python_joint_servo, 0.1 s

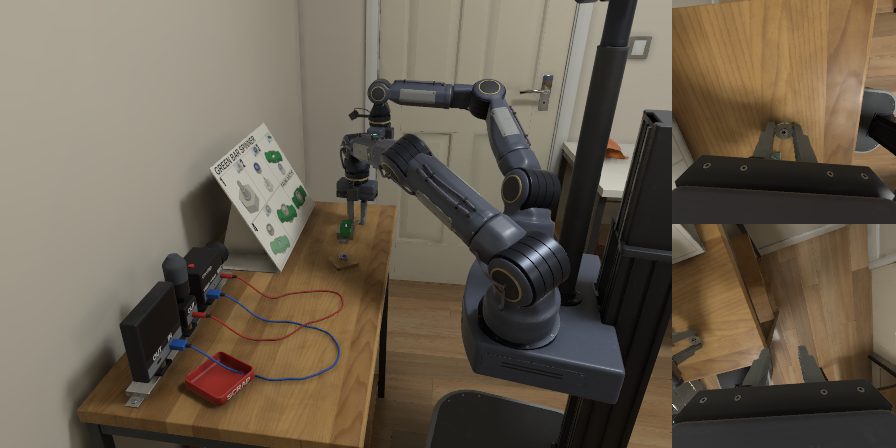R joints 51 43 66 69 -59 93 -172, 517 -418 122, 0 0 -100, -1 -100 0, 40. L joints -37 79 16 38 -31 80 -38, 519 -205 13, -1 0 -100, -100 -1 1, 25. Torso joints 411. Base. Camera 118 1050 631, 32 -84 -43, -94 -34 -1
right.servo_j([0.891, 0.752, 1.154, 1.207, -1.025, 1.617, -3.003])
right.gripper.move(0.040)
left.servo_j([-0.638, 1.379, 0.286, 0.655, -0.543, 1.401, -0.665])
left.gripper.move(0.025)
torso.move(0.411)
base.move(0.000, 0.000, 0.000)

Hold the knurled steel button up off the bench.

right.servo_j([0.896, 0.758, 1.165, 1.199, -1.021, 1.625, -3.007])
left.servo_j([-0.638, 1.375, 0.286, 0.655, -0.542, 1.405, -0.665])
left.gripper.move(0.000)
